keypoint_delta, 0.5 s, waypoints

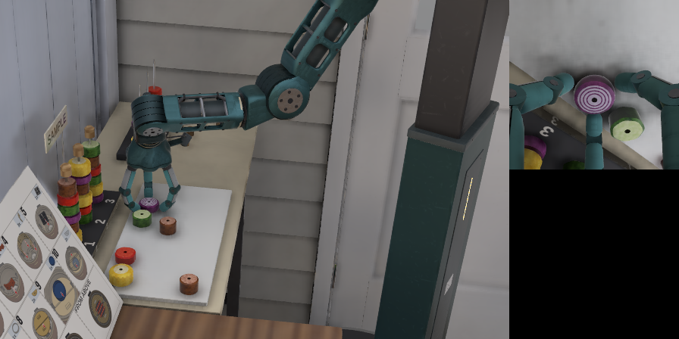R -172 864 1403, 0 100 0, 17 0 -99, 48, tips 0 -32 153, 28 16 153, -27 16 153. Base. Camera 894, 3 48 87, 100 -6 0

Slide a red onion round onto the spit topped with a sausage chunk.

R500506499503499479496499525t500509499i492495498m508495498 B500500500
